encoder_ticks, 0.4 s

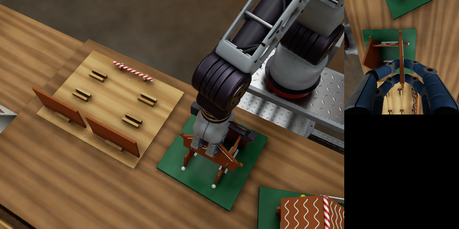R joints 14 9 116 0 56 -12, 710 -103 193, -2 1 -100, 100 -3 -2, 1, tips 19 -8 146, 18 9 146, -18 9 145, -18 -7 146. Torso joints 384. Base. Camera 1021 -18 878, -42 -26 -87, -50 87 -1
2208,2152,3373,2053,2681,1906,1,19,-8,146,18,9,146,-18,9,145,-18,-7,146,384,0,0,2048

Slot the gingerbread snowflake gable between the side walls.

2212,2154,3395,2048,2644,1917,0,19,12,135,18,-23,127,-18,-20,129,-18,22,128,384,0,0,2048
